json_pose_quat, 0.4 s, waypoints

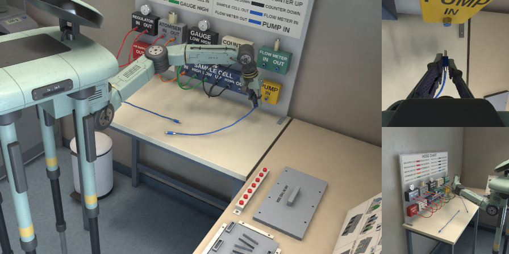R 891 -255 116, 33 -17 -93, 20 -95 25, 11. Base. Camera -470 -1131 984, 62 57 -54, 71 -70 8
{"arm": {"position": [0.891, -0.255, 0.116], "rotation": [0.108, 0.975, 0.122, 0.154], "gripper": 0.011}, "base": [0.000, 0.000, 0.000]}

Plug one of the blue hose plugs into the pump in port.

{"arm": {"position": [0.926, -0.253, 0.117], "rotation": [0.107, 0.969, 0.149, 0.165], "gripper": 0.000}}
